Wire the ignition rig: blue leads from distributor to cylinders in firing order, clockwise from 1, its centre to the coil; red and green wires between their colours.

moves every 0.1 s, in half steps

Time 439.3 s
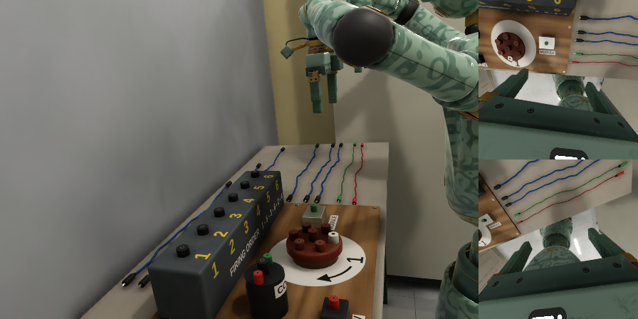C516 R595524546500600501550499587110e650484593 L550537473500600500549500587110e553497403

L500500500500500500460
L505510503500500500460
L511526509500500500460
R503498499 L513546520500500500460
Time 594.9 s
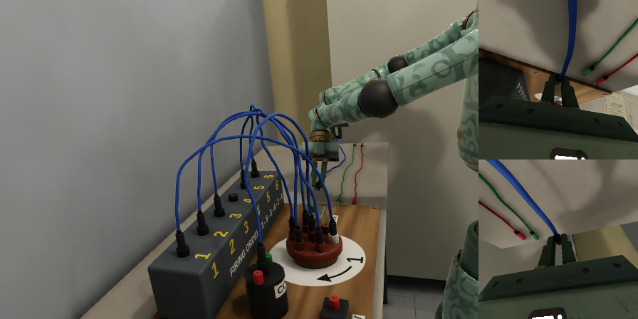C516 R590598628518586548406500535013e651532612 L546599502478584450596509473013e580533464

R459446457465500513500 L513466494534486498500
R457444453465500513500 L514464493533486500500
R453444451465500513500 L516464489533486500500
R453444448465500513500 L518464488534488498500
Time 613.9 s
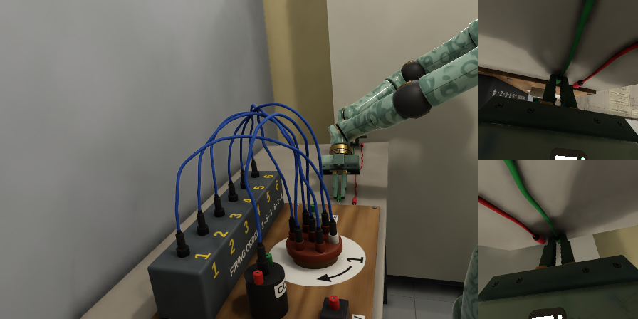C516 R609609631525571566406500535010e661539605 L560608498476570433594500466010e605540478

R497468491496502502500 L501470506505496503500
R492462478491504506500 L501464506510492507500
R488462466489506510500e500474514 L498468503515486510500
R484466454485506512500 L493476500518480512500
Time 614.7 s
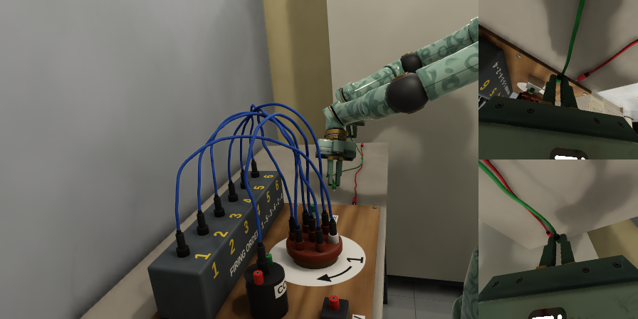C516 R603596614517585550410493543010e661532609 L557599498478581446597521491010e596533464

R477476433483508515500 L486482481524480515500
R475476432483508515500 L486478477523478512500
R477476433481508514500 L487472475523478512500
R477478435481508514500 L489468474522478514500
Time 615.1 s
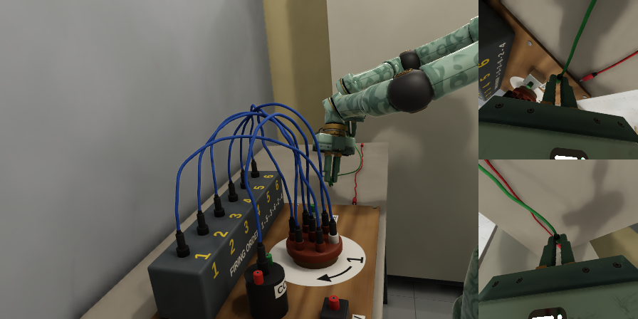C516 R597590597509593536414489550010e659530608 L553593492476588459594532514010e592530451

R477476435483508515500 L492464469522478514500
R479476437483508515500 L494462465524478515500
R480476439483508515500 L494454461524478515500
R480474442481508514500 L496448459523478512500
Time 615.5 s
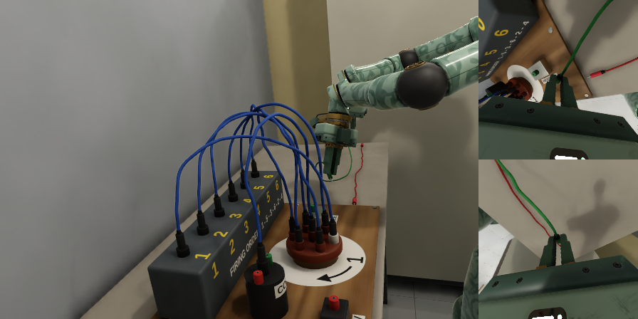C516 R592585583500597523419486557010e657528607 L552584484471591470585539535010e591525435

R482474443481506514500 L499444454521478511500
R484474447483506515500 L502440453520480513500
R486478455484506514500 L504440457518482512500
R489480465486506510500 L503444462517484511500
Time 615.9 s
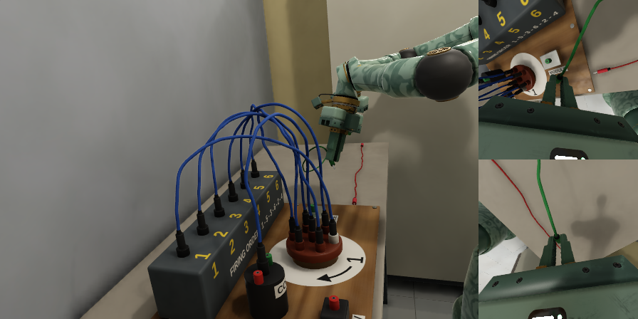C516 R589580573491599511423486563010e656528606 L552571475466592480575540553010e593519419

R493484474490504508500 L503458469512488508500
R496488483494504506500 L504472479507492504500
R498494492 L502484489503496502500
R499498497499500502500
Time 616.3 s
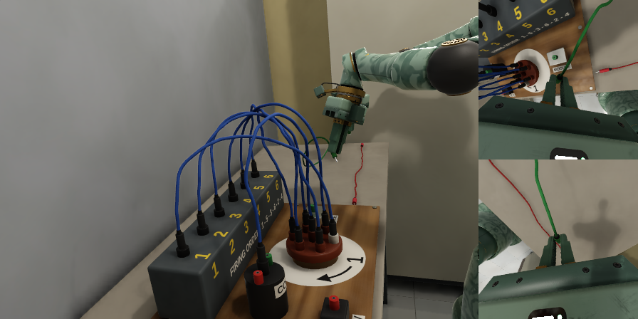C516 R588578569488599507425486565010e656528606 L553566471463591483571539559010e595516412

R500500500
R502500501
hold
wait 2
B501502505
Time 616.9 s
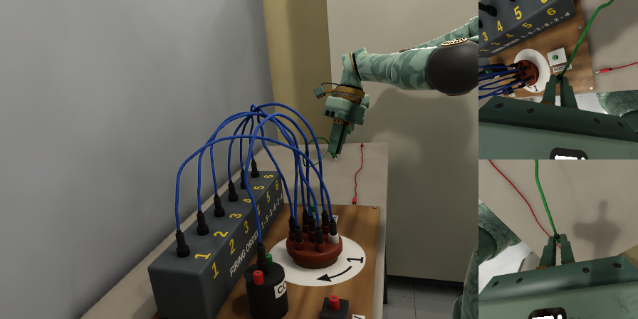C516 R588578569487599507425486565010e656528606 L553566471464592483571539559010e595516412

B505509518
B510517536
B513524551
B514529559
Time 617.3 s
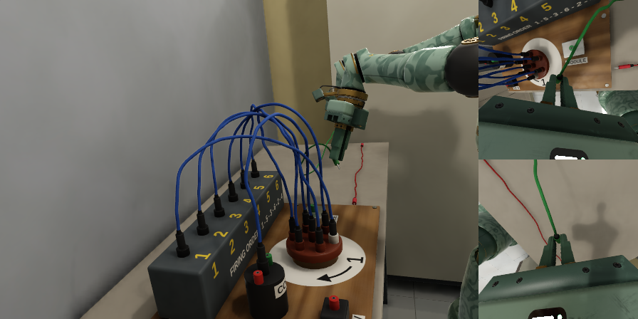C516 R575578553487599505419486557010e639528596 L550566452465591479565539565010e598516397

B515529558
B513525551
B510519539
B505510521
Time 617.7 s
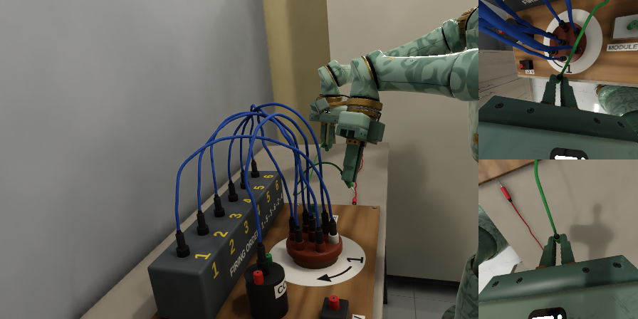C516 R558578524486599504411486544010e615528577 L549566419469592474554539575010e605516373

hold
hold
hold
L499500497
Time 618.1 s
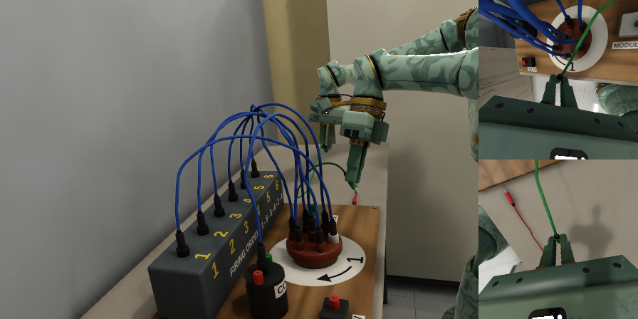C516 R558578523486599503411486543010e614528576 L550566418469591474553539575010e606516372

hold
hold
hold
hold
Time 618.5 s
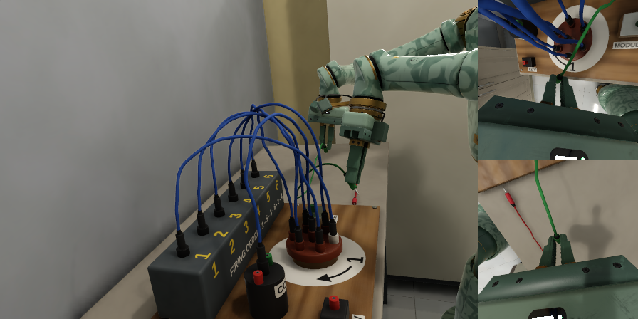C516 R557578522486599504411486543010e614528575 L549566418469591474553539575010e606516372

hold
R499496490496502502500 L491490487504496505500
R499494480490504505500 L480480473508490510500
R496492469483506508500 L469474459511486512500
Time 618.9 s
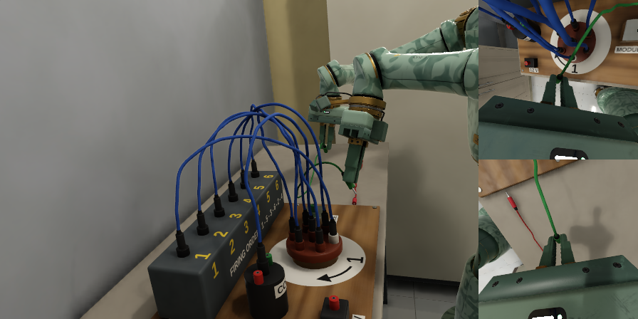C516 R557578520484599500412486545010e614528575 L547564415467591475549539578010e607515370

R491490459480506509500 L459470450515482517500
R489492447478508512500 L452472445519480519500
R487494439475508513500 L448476445519478522500
R482496436472508513500 L444482450519476522500
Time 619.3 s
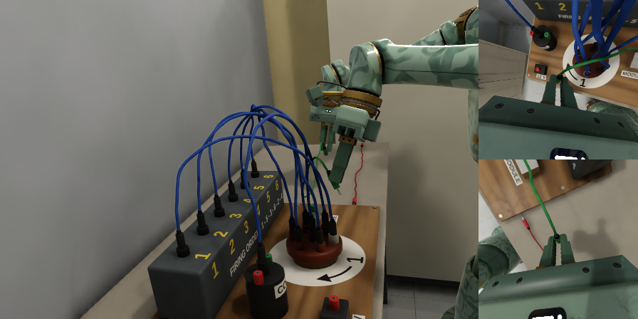C516 R555576509476596485416487552010e614532573 L537558403458589481531533589010e612514364

R478500434472510513500 L444490457519476522500
R476502430474510514500 L442498465518478524500
R474506426475510513500 L443508470518478524500
R470510421472508513500 L441516476521476523500
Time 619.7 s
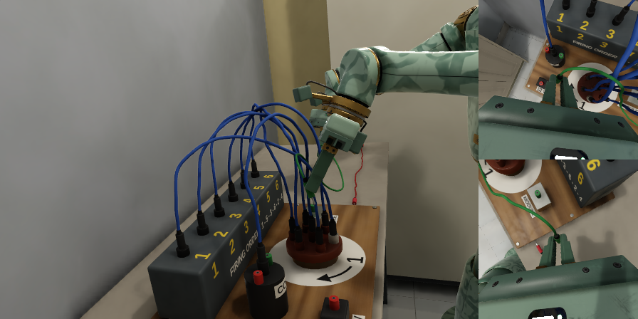C516 R550577493466589469421491560010e614538567 L524558395447584485510523597010e614517364

R466512416472508513500 L442526484521476523500
R463516414474510514500 L441534493518478524500
R463520414475510513500 L442540498518478524500
R467518422478508512500 L450542501516480520500
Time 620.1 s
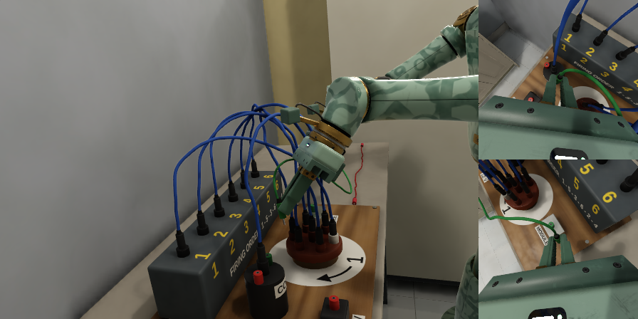C516 R542580475457578455425497567010e614545554 L511565392436576486489509599010e611523368

R471516434482506510500 L461540506512484515500
R479512455488504507500 L473530509510490511500
R489508474492502505500 L485520509506494506500
R496502488 L494508506
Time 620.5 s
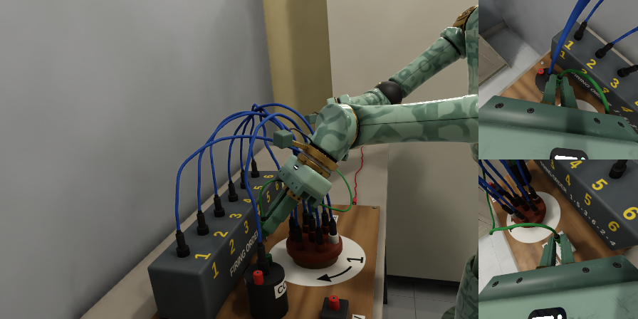C516 R537583464451571449428500569010e615547545 L504572392431571486480501598010e608527373

R499500497
L502500501
hold
hold
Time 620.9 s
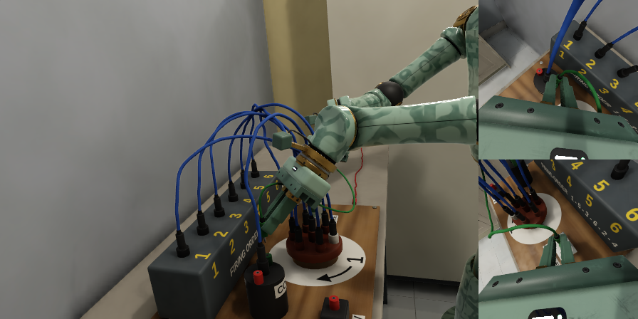C516 R537584463451571449428500569010e615547545 L504572393431571485480501598010e608527373

hold
hold
hold
hold
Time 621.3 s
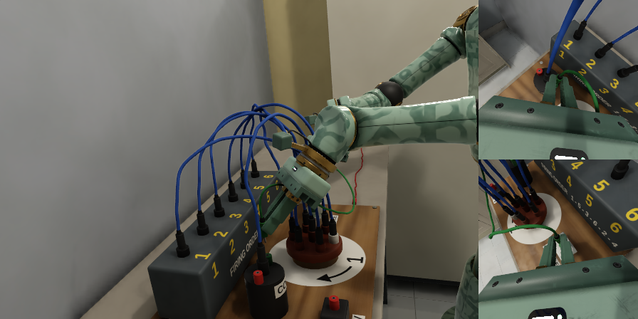C516 R537584463451571449428500569010e615547545 L504572393431571485480501598010e608527373

hold
hold
hold
R500506500 L500506500
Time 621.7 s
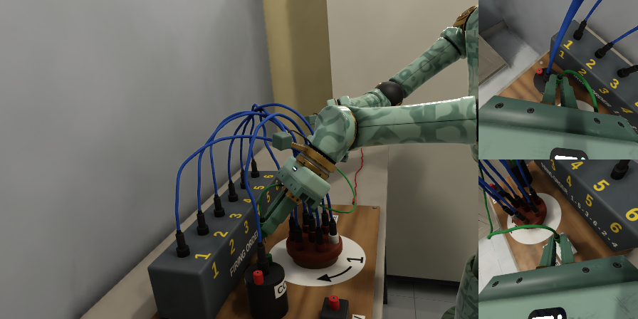C516 R537584463451571449428500569010e615547545 L504572393431571485480501598010e608527373

R500514500 L500514500
R500518500 L502518501502500501500
R503518499 L502518501
R503514499 L503514499
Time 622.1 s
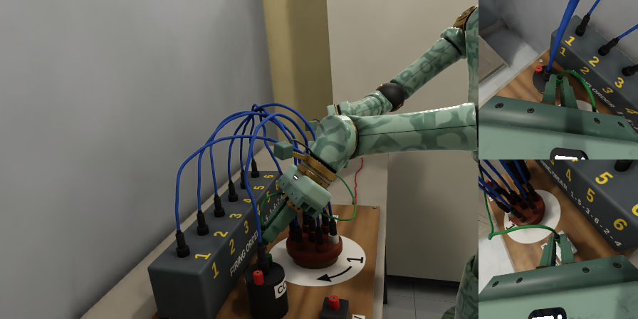C516 R537588463451571449428500569010e615548544 L504577393431571486480500598010e608529374

R502508501 L502512501
R500508500 L500512500
R500510500 L500512500
R501514498 L502514501
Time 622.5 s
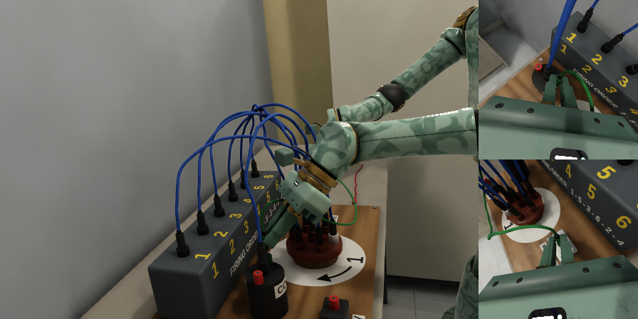C516 R537590463451571449428500569010e616549543 L504579393431571486480500598010e608530374

R502518501 L502520501e498500503
R502522501 L500524500
R502528501 L500524500
R502532501 L500532500
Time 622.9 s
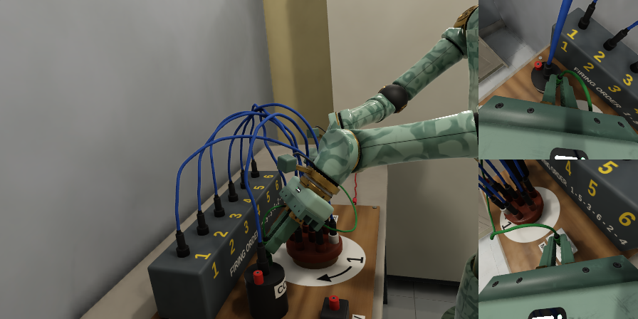C516 R537592463450569448428500569010e617550543 L504582393430570486480500598010e608531375

R500538500 L500534500
R500534500 L500532500
R500530500504500493500
hold
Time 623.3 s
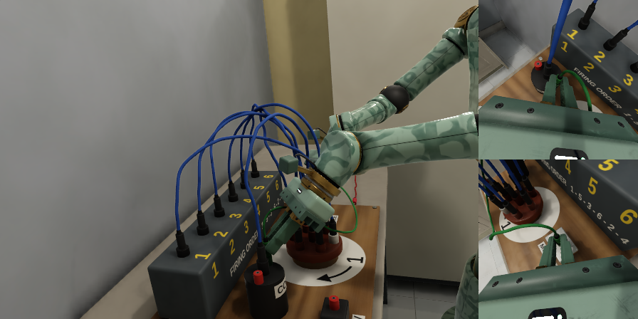C516 R537593463449568447428500569010e617551542 L504582393429569485479500598010e608531375

hold
R500522500 L500524500
R500512500 L500514500
R500504500 L500506500
R500498500 L500500500
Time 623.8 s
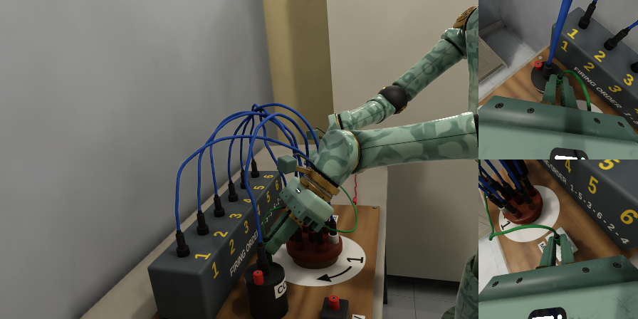C516 R537593463451570448428500569010e617550543 L504582393430570486480500598010e608531375

L500498500
R500496500
hold
hold
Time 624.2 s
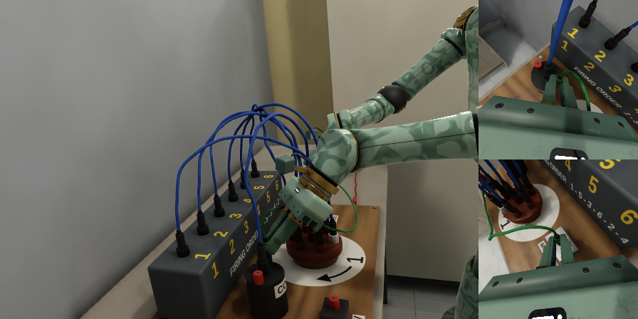C516 R537593463451571449428500569010e616550542 L504582393431571486480500598010e608531375

R500498500500500500510 L500498500500500500510
R502498501500500500505 L503498499500500500505
R507492504 L509494501
R512484510 L518486502
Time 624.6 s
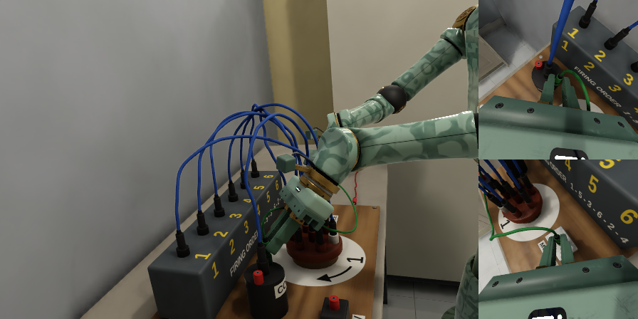C516 R537593464452571449428500569010e616550543 L505582393431571486480500598015e609530374

R522468521 L529472507
R532454532 L540458509498502499500
R530466538507498497500 L540454509493508493500
R523474541514494493500 L534454506487514487500
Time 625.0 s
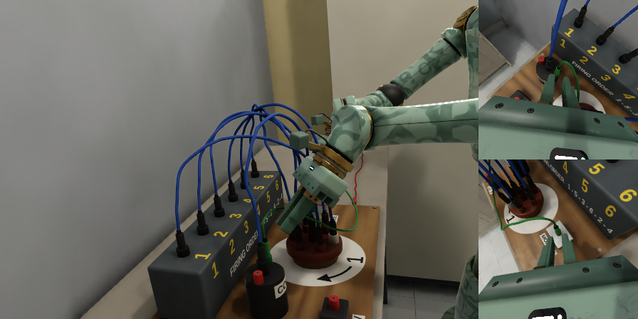C516 R542585471453573451427499569015e618550551 L512573395433573486484504599015e612527369

R520482554521492490500 L537450505485518483500
R520490568522492488500 L544446509482522479500
R522496576523492486500 L548446514481524478500
R520502580525492487500 L549452517479524477500
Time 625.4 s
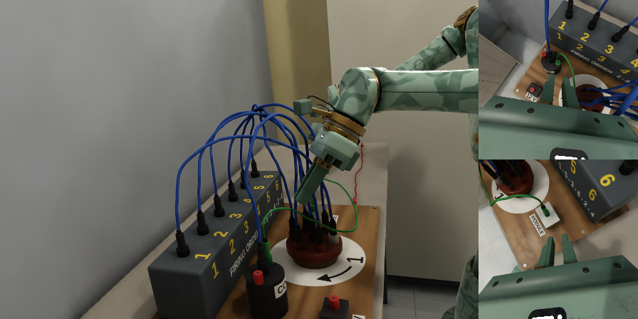C516 R546583485462584461423494563015e616545560 L522561397442580486502518598015e614521365

R516506579525492487500 L546462520479524477500
R516506579525492487500 L547470523481522478500
R516506575525492487500 L548482529481522478500
R514506571523492486500 L548492536479524477500
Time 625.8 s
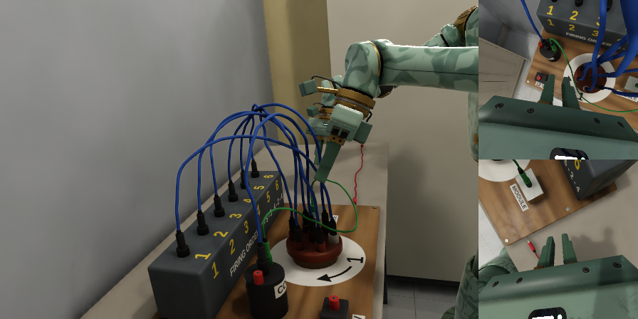C516 R549584502471592475419490557015e616540568 L532556403453587483523531592015e613516364

R511506564523492486500 L547504542479524477500
R508506558524492489500 L543516547481522478500
R507504545521492490500 L539526547484520480500e478498524
R505500532518494490500 L532532542485518483500e477498525
